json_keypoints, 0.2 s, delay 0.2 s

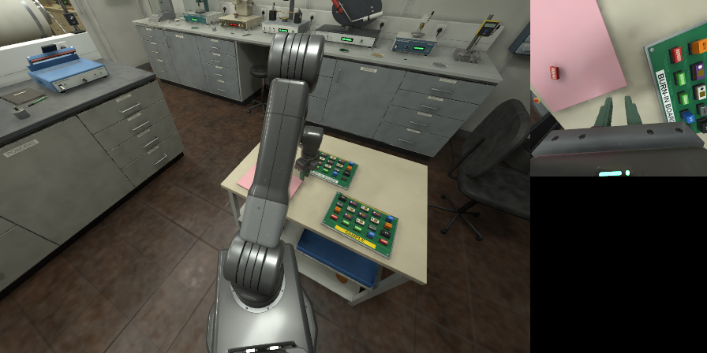R 486 -246 70, 0 -1 -100, 58 -82 1, 22. Base. Camera -90 -8 737, 66 -6 -75, -9 -100 0
{"arm": {"points": [485.8, -245.2, 189.6, 474.0, -229.1, 69.5, 498.2, -263.1, 69.8]}, "base": [0.0, 0.0, 0.000]}

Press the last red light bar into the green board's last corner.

{"arm": {"points": [465.9, -143.5, 186.8, 457.2, -125.0, 66.7, 475.2, -162.6, 66.9]}, "base": [-0.1, -0.1, 0.000]}
